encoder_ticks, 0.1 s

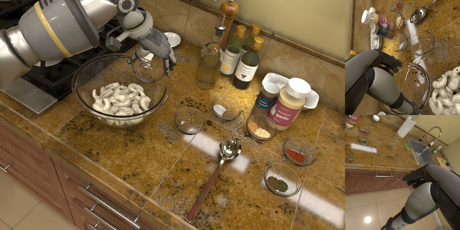R joints 161 14 -70 106 -68 108 -81, 360 57 1335, 0 0 -100, 100 0 0, 81, tips 13 -10 103, 18 89 104, 3 90 105, -11 90 102, -24 88 86. L joints 71 83 -28 74 81 -81 -37, 551 636 1081, -8 32 -94, -94 29 18, 81, tips 13 10 103, 18 -88 105, 3 -84 105, -11 -81 103, -23 -80 89. Torso joints 197. Camera 419 105 1522, 25 62 -74, 96 -24 13
3880,2202,1254,3258,1272,3273,1125,81,13,-10,103,18,89,104,3,90,105,-11,90,102,-24,88,86,2856,2992,1727,2892,2966,1124,1630,81,13,10,103,18,-88,105,3,-84,105,-11,-81,103,-23,-80,89,197

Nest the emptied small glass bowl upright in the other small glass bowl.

3880,2202,1255,3258,1273,3273,1125,81,13,-10,103,18,89,104,3,90,105,-11,90,102,-24,88,86,2926,2893,1744,2813,2957,1060,1618,68,11,-17,107,16,-76,108,5,-76,105,-10,-77,102,-23,-80,89,197
